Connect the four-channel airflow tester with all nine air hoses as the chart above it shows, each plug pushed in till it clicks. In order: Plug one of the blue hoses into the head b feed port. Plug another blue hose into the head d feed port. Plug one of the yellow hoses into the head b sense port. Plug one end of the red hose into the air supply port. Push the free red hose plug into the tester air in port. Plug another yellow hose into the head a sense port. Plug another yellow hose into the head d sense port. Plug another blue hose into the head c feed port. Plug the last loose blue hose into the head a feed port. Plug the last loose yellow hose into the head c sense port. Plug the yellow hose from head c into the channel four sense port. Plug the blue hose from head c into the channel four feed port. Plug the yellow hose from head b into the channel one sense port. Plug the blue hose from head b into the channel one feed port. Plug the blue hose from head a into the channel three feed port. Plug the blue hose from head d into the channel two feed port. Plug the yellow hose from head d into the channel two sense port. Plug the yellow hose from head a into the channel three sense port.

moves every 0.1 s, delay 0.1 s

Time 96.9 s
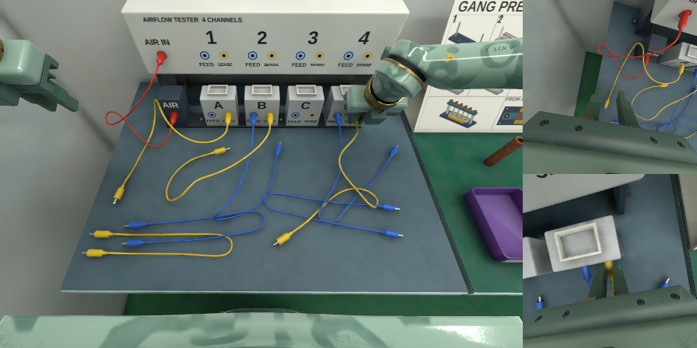C559 R559616357500593537600500500012e607532293 L416576330500594534600500499025e367524257 E500559

hold
R500499500500500500514
hold
hold
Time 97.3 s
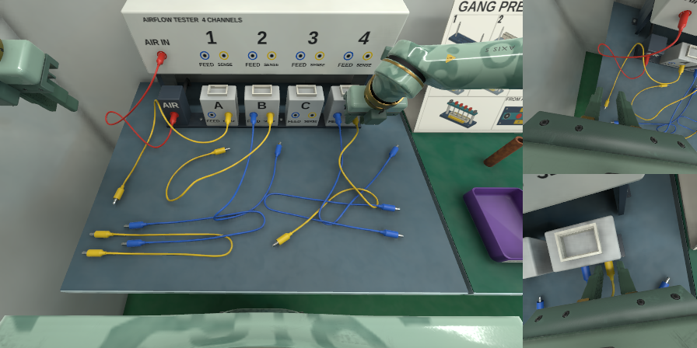C559 R558616357500593537600500500026e607532293 L416576330500594534600500499025e367524257 E500559

hold
R501494495
R501483486500501500500
R502481479500506500500
R503487477500513500500
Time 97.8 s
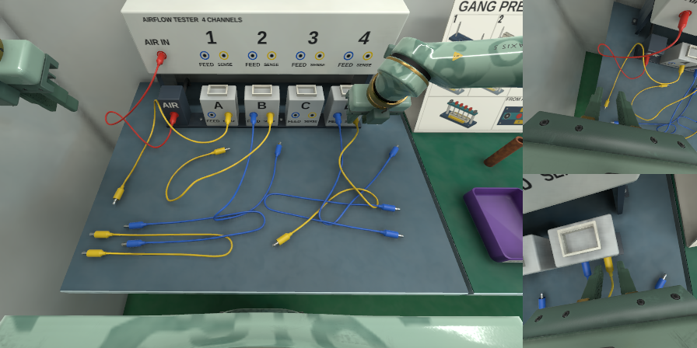C559 R559612354500593537600500499026e609530292 L416576329500594534600500499025e367524257 E500559

R503495477500517500500
R504498476499519500500
R504499475499519500500
R504500475499520500500
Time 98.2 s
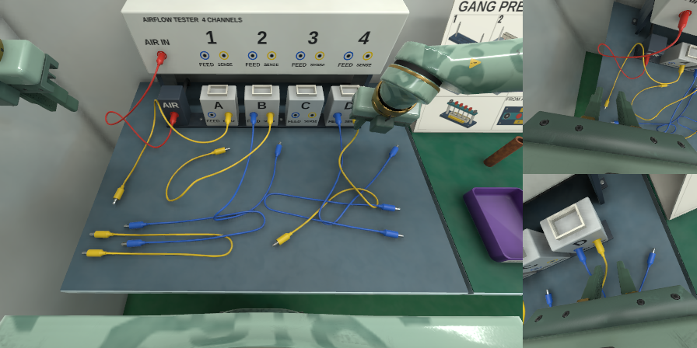C559 R560609344509593536597500476026e611527289 L416576330500594534600500499025e367524257 E500559

R504501476499519500500
R504501476499519500500
R504501476500519500500
R504501475500520500500
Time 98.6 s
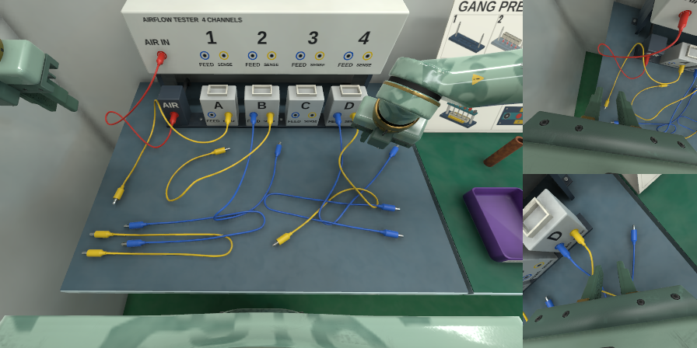C559 R562609334518593531586500449026e611527289 L416576330500594534600500499025e367524257 E500559

R503501475499519501500
R503501474499519501500
R504502475499519500500
R504502475499519500500
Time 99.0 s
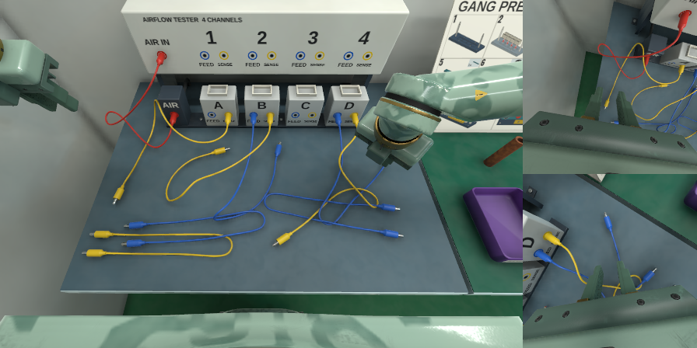C559 R563609323526593525568501427026e612528289 L416576330500594534600500499025e367524257 E500559

R503502475499519500500
R503502474500519500500
R503503474500519500500
R503504474499520501500
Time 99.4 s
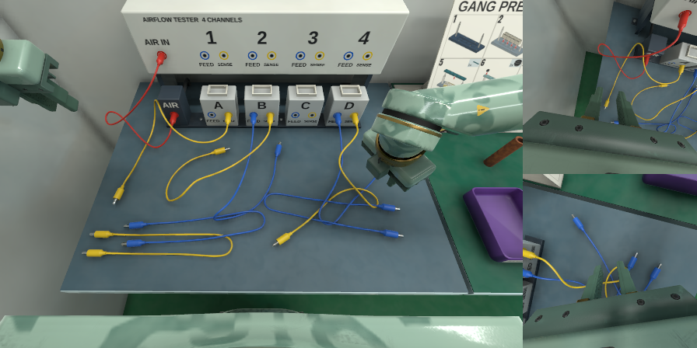C559 R565610312532594516544500410026e612530289 L416576330500594534600500499025e367524257 E500559

R503504475499520501500
R503504476499519500500
R502505475500518500500
R502505475500519500500
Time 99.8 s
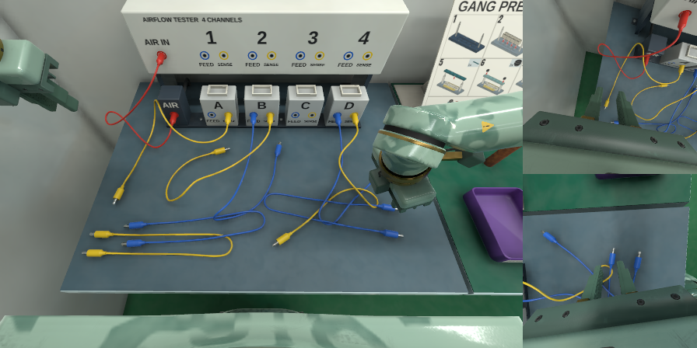C559 R566612301534594506516500401026e614533288 L416576330500594534600500499025e367524257 E500559

R502505475500519501500
R502506475499519501500
R502505481499515500500
R501502491500507500500
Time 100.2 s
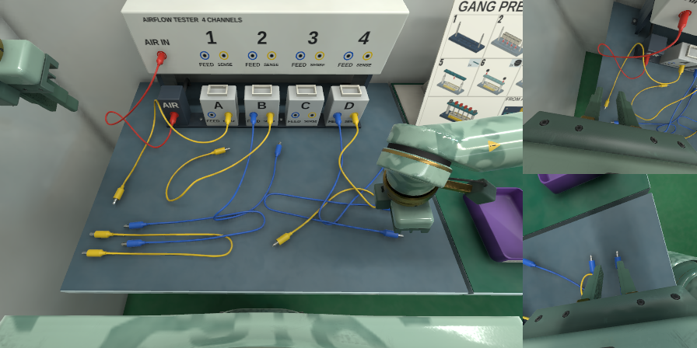C559 R567615290534594496487500401026e616538285 L416576330500594534600500499025e367524257 E500559

hold
hold
hold
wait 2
R499500501
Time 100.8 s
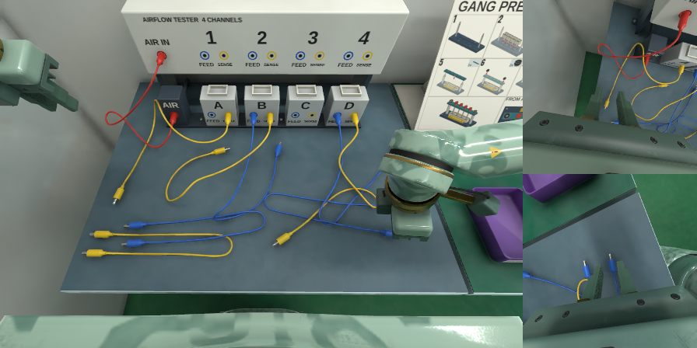C559 R567615288533594493481500402026e617539285 L416576330500594534600500499025e367524257 E500559

hold
R500500500
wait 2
R500511498
R501521497500501500500
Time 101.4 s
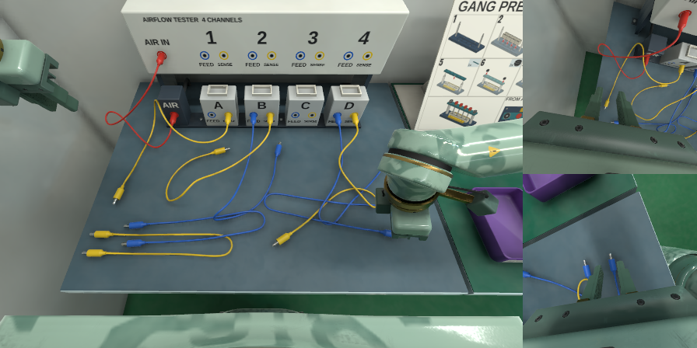C559 R567615288533594494481500402026e616539285 L416576330500594534600500499025e367524257 E500559

R501521497
R500516498
R500512499
R500509500
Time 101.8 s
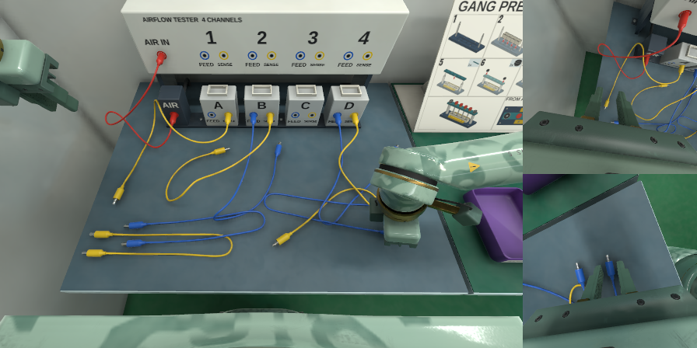C559 R567624287533594493480500402026e615544285 L416576330500594534600500499025e367524257 E500559

R500504500
hold
hold
R500501500500500500474
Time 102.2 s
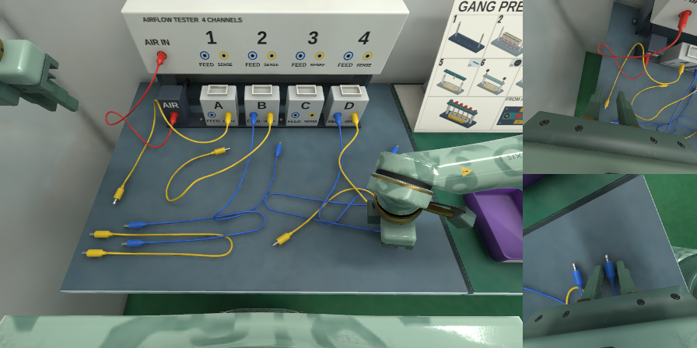C559 R567626288533594493480500402026e615546285 L416576330500594534600500499025e367524257 E500559

hold
hold
hold
R501493503500498500500
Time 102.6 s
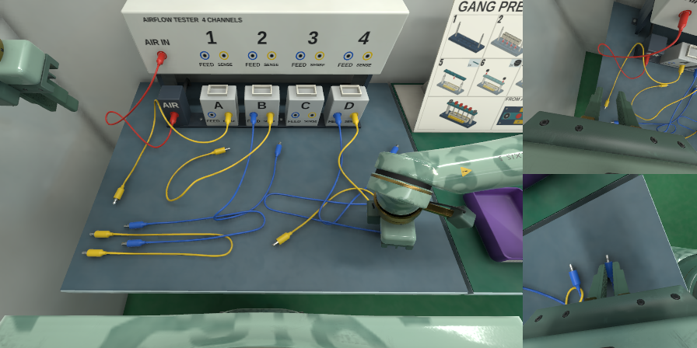C559 R567626287533594493480500402012e615546285 L416576330500594534600500499025e367524257 E500559

R501479507500496500500
R500468510500491500500
R500464511500485499500
R500465512500482499500
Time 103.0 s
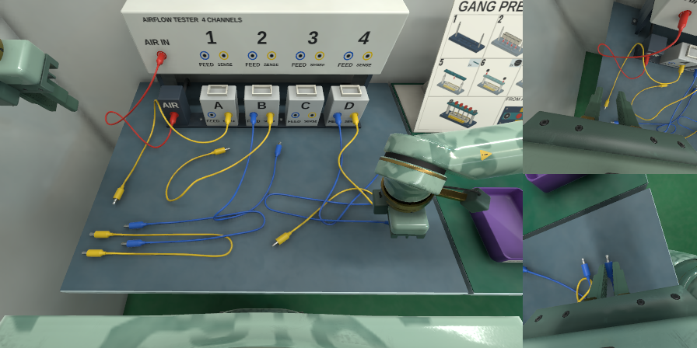C559 R567614292534594498494500400012e616537285 L416576330500594534600500499025e367524257 E500559

R500465513500481500500
R500465513500481500500
R499465513500481499500
R495468516500481499500
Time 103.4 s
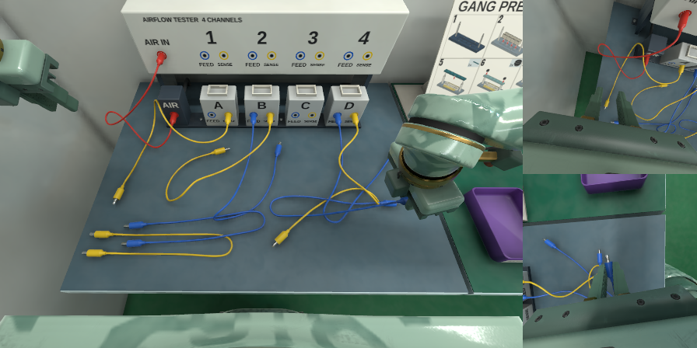C559 R567601297533594507519500402012e617528284 L416576330500594534600500499025e367524257 E500559

R489473521500481500500
R482482524500481500500
R477493526500481500500
R474503526500481500500
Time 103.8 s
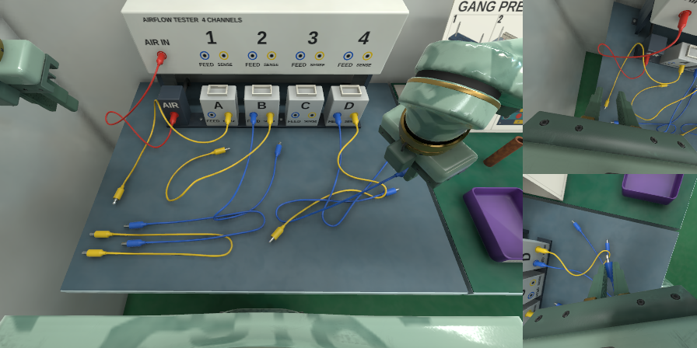C559 R561591306530594516547500412012e614519285 L416576330500594534600500499025e367524257 E500559

R473510525501481500500
R473512524501481501500
R473513523501481501500
R473514523501481501500
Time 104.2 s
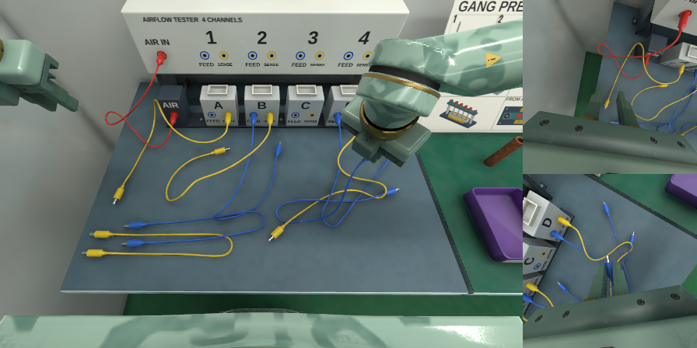C559 R550595317525594524570499429012e605520293 L416576330500594534600500499025e367524257 E500559

R473514523500481500500
R473514523500481500500
R472514523501480501500
R473514523501480501500
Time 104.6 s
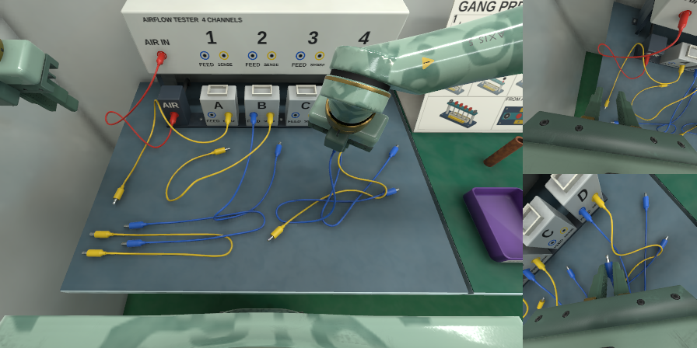C559 R538601327517594529588499452012e596523299 L416576330500594534600500499025e367524257 E500559

R474514523500481501500
R474515524500481501500
R476516525501481501500
R481519528501482501500
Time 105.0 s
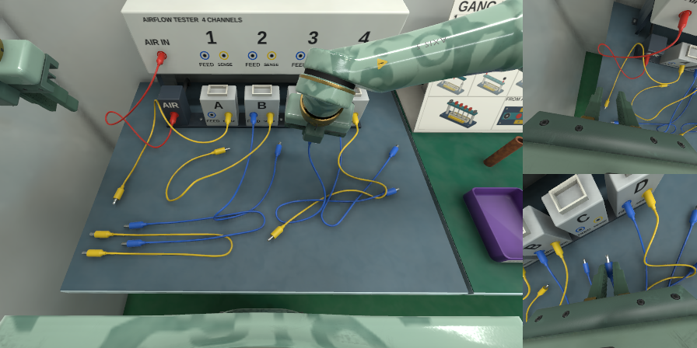C559 R526608338508594533598499479012e588527303 L416576330500594534600500499025e367524257 E500559

R489521531501484500500
R495518525501489500500
R498509512
R500502502500499501500
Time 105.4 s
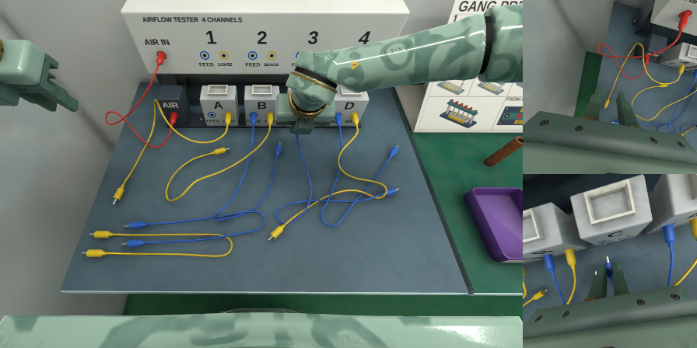C559 R522615349501594534600499499012e582533305 L416576329500594534600500499025e367524257 E500559

R501500499
hold
hold
R500500506
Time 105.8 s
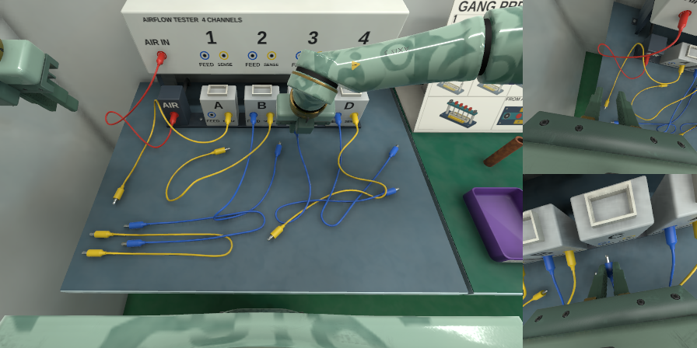C559 R522615350500594534600500499012e583534305 L416576330500594534600500499025e367524257 E500559

R501500511500499500500
R501500511
R501500509500500500500
R500499508
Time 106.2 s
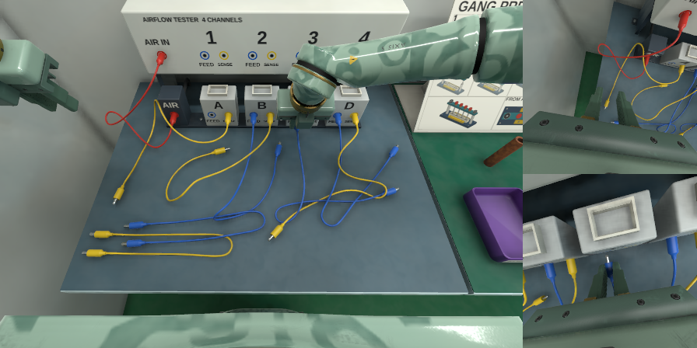C559 R522616354500594534600500500012e582535306 L416576330500594534600500499025e367524257 E500559

R500499509
R500499509
R501500511
R501500510
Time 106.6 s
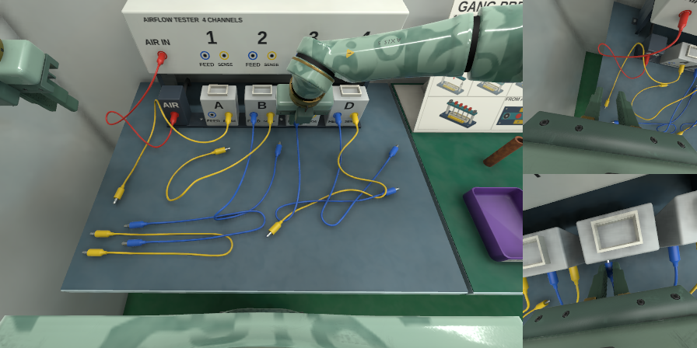C559 R522616357500594533600500500012e580535306 L416575330500594534600500499025e367524258 E500559

R501500510
R501500508
hold
R501500503
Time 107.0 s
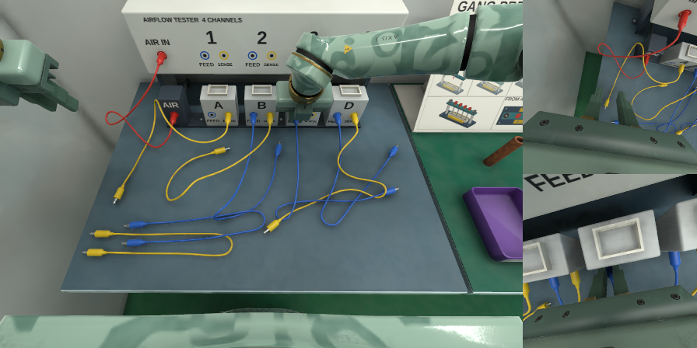C559 R522616358500595532600500500012e579536307 L416575330500594534600500499025e367524258 E500559

R501500501
R501500500
hold
hold
